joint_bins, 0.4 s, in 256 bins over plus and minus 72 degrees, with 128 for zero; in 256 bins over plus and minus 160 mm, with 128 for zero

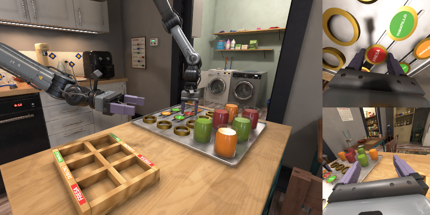R joints 3 20 -78 79 30 17 -159, 320 93 171, 66 74 -10, 75 -67 0, 94. L joints -38 47 -3 84 -38 -28 -173, 128 495 24, 0 0 -100, -75 -66 0, 63. Torso joints 724. Base. Camera 809 -109 330, -81 50 -30, 52 86 1

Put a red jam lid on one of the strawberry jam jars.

128 128 128 128 128 128 128 255 124 139 127 139 124 129 149 149 128 128 128 128
